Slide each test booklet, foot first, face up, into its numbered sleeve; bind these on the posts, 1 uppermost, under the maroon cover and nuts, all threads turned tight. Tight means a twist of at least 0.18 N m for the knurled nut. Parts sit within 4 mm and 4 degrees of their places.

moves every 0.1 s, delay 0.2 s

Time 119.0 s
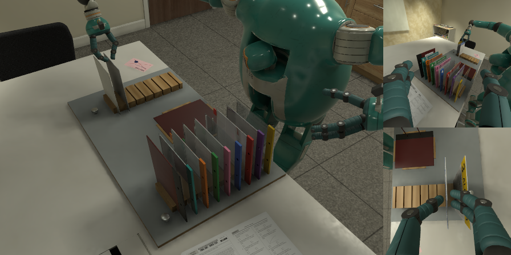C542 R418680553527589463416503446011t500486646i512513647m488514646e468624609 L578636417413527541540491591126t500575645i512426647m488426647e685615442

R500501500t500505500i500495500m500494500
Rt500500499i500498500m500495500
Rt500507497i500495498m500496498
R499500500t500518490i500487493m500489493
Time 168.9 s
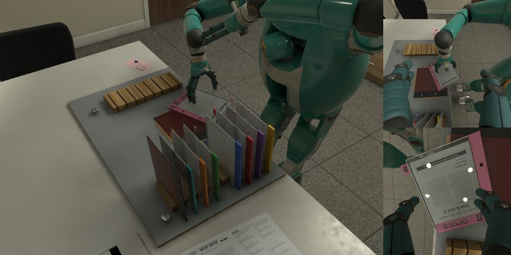C542 R510719549515598485422502438107t500437646i512561647m488561647e503671629 L526640522467570563588500547126t500575645i512426647m488426647e598584434

R506495521488527483500t500506500i500489500m500489500
R506495521488527484500t500506500i500489500m500488500
R506495521488527484500t500507500i500489500m500488500
R506495521488527484500t500508500i500489500m500488500
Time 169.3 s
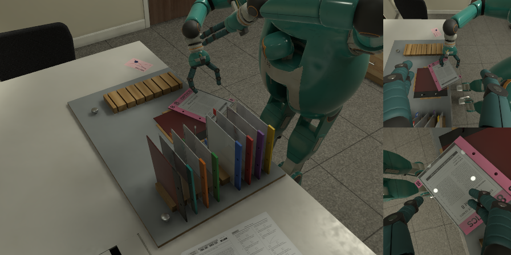C542 R512716558526587459405515473085t500445646i512548647m488547647e518665651 L526640522467570563588500547126t500575645i512426647m488426647e598584434

R506496521488527484500t500509500i500488500m500488500e561506526
R506495521488527484500t500509500i500488500m500488500e565509520
R507497521488527484500t500509500i500488500m500488500e564507513
R507499519487526484500t500511500i500487500m500487500
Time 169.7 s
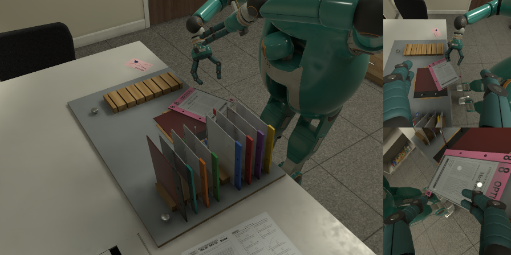C542 R515714566523571433407537508061t500455646i512534647m488533647e542664665 L526640522467570563588500547126t500575645i512426647m488426647e598584434

R507505516486525483500t500512500i500489500m500494500
R507512512485523482500t500512499i500494499m500494499
R507518509483521481500t500513499i500496499
R507522506482519480500t500502499m500498499
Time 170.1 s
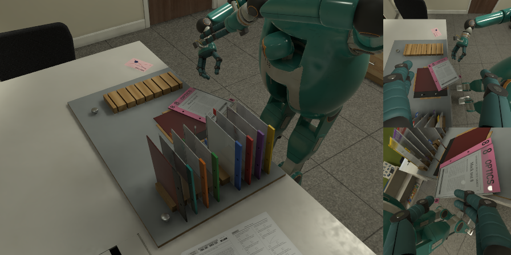C542 R518714574508551414428563531035t500468646i512520647m488521647e569668669 L526640522467570563588500547126t500575645i512426647m488426647e598584434

R508525505482518481500t500505499i500494499m500495499
R508525504482519481500t500505500i500499500m500499500
R507524502482518481500t500504501m500500501
R505521499483517482500t500504501
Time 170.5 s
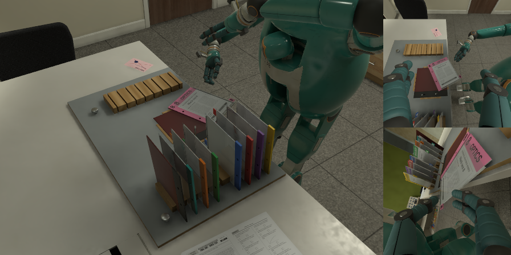C542 R521723577491525404460588526023t500476645i512516646m488517646e589678660 L526640522467570563588500547126t500575645i512426647m488426647e598584434

R502516496485516484500t500503499i500498500m500497500
R500511493487513486500t500502500i500501501m500499500
R499506493490510489500i500501500m500501500
R499503495494506493500
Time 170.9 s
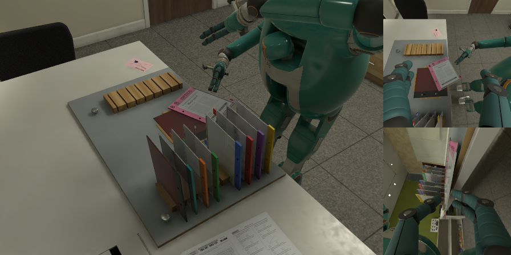C542 R522731576470505405490599509018t500481645i512516646m488516646e600687647 L526640522467570563588500547126t500575645i512426647m488426647e598584434

R499502497497503496500i500501500m500501500
R499501499499502499500
hold
R500500500500500500500
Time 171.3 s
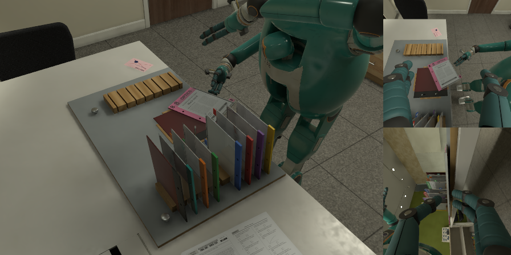C542 R522732574462500407500600500019t500481646i512517646m488517647e604689642 L526640522467570563588500547126t500575645i512426647m488426647e598584434

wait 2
R499500498
R498501494
R496501489
R495501485
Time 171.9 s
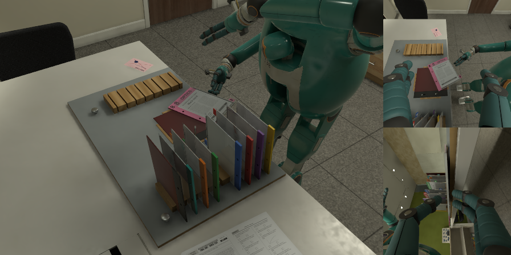C542 R521732573462500408500600500019t500481646i512517647m488517647e604690641 L526640522467570563588500547126t500575645i512426647m488426647e598584434

R494501483
R494500484t500505500i500496500m500496500
R495500488t500506500i500495500m500495500
R496500492t500506500i500495500m500495500
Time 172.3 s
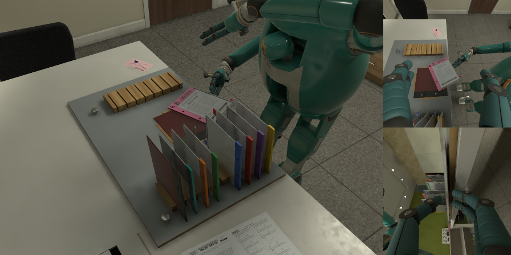C542 R519733567462500407500600500019t500481646i512517647m488517647e602692639 L526640522467570563588500547126t500575645i512426647m488426647e598584434

R498500496t500506500i500495500m500495500
Rt500506500i500495500m500495500
Rt500501500i500495500m500495500
Ri500495500m500499500
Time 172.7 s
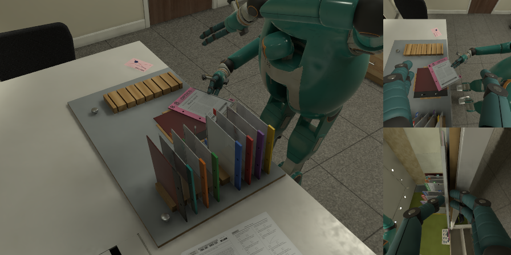C542 R518733563462500407500600500007t500488646i512512647m488512647e601694638 L526640522467570563588500547126t500575645i512426647m488426647e598584434

Rt500512494i500492496m500492496
Rt500524487i500485492m500485492
R500499500t500531481i500479488m500479488
R500498500t500529482m500479489
R500495501t500528483
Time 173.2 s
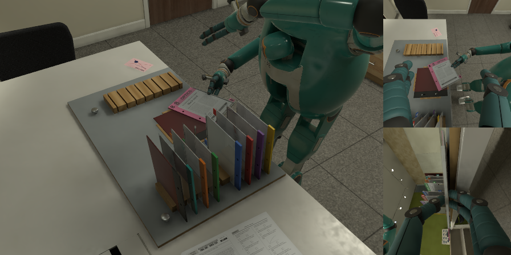C542 R518733563462500407500600500001t500490645i512509646m488509646e601694638 L526640522467570563588500547126t500575645i512426647m488426647e598584434

R499490501
R498486501
R498482501
R498480500
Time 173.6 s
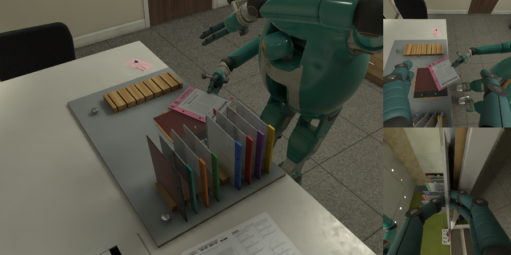C542 R517731564462500407500600500000t500491645i512509646m488509646e601693639 L526640522467570563588500547126t500575645i512426647m488426647e598584434

R494479499500498502500
R490478498501495503500
R485478496501492505500
R480478495502489507500
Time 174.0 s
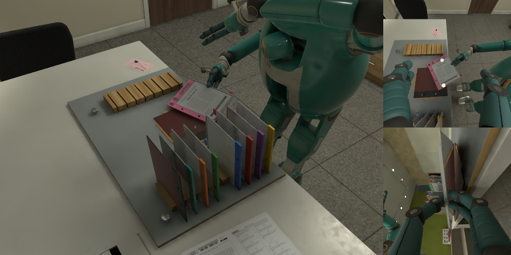C542 R516722564463501407499600501000t500491645i512508646m488508646e601690643 L526640522467570563588500547126t500575645i512426647m488426647e598584434

R477478493502487509500
R476478493502487509500
R477479493502487509500
R478479493502487510500
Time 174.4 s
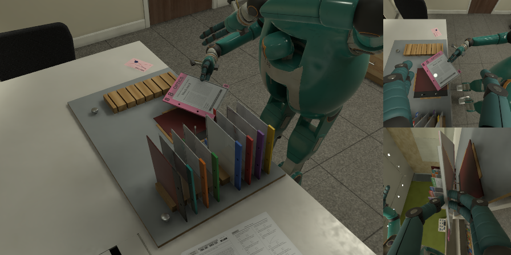C542 R508713561478501402489599504000t500491645i512508646m488508646e585690650 L526640522467570563588500547126t500575645i512426647m488426647e598584434

R481482493501488511500
R485484494500488512500
R488486495500489513500
R489487495499490514500
